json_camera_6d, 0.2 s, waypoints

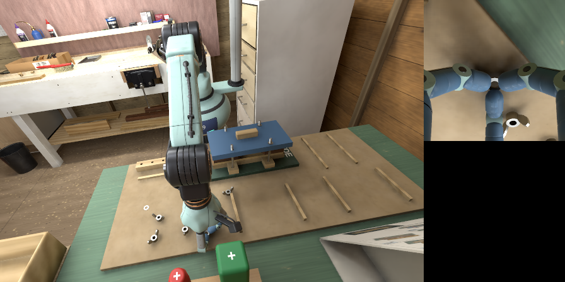R -13 241 522, 11 79 61, -90 34 -28, 10, tips 0 -13 132, 11 7 132, -11 7 132. Base. Camera 522, -11 -79 -61
{"arm": {"position": [-0.013, 0.241, 0.522], "rotation": [0.432, 0.513, -0.742, -0.895, 0.343, -0.284], "gripper": 0.010, "thumb": [0.000, -0.013, 0.132], "index": [0.011, 0.007, 0.132], "middle": [-0.011, 0.007, 0.132]}, "base": [0.000, 0.000, 0.000]}

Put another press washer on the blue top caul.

{"arm": {"position": [0.006, 0.159, 0.532], "rotation": [0.432, 0.513, -0.742, -0.895, 0.343, -0.284], "gripper": 0.000, "thumb": [0.000, -0.009, 0.130], "index": [0.006, 0.004, 0.129], "middle": [-0.007, 0.004, 0.129]}, "base": [0.000, 0.000, 0.000]}
